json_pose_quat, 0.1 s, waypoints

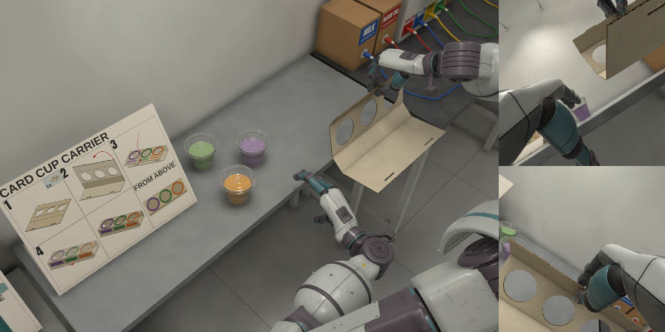R 654 -95 1064, 32 7 -95, 93 20 32, 0, tips 22 47 153, 30 66 154, 6 64 154. L 578 173 853, 82 4 -57, -57 0 -82, 119, tips 22 14 152, 30 -130 153, 6 -131 154. Base. Camera -16 805 1982, 53 -38 -76, -58 -82 0
{"right": {"position": [0.654, -0.095, 1.064], "rotation": [0.101, 0.621, 0.767, 0.129], "gripper": 0.000, "thumb": [0.022, 0.047, 0.153], "index": [0.030, 0.066, 0.154], "middle": [0.006, 0.064, 0.154]}, "left": {"position": [0.578, 0.173, 0.853], "rotation": [0.342, -0.635, 0.617, -0.316], "gripper": 0.119, "thumb": [0.022, 0.014, 0.152], "index": [0.030, -0.130, 0.153], "middle": [0.006, -0.131, 0.154]}, "base": [0.000, 0.000, 0.000]}

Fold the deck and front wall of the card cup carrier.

{"right": {"position": [0.730, -0.081, 1.067], "rotation": [0.130, 0.615, 0.760, 0.165], "thumb": [0.023, 0.063, 0.147], "index": [0.030, 0.057, 0.150], "middle": [0.006, 0.059, 0.152]}, "left": {"position": [0.579, 0.166, 0.851], "rotation": [0.340, -0.632, 0.619, -0.320], "index": [0.030, -0.130, 0.154], "middle": [0.006, -0.131, 0.155]}}
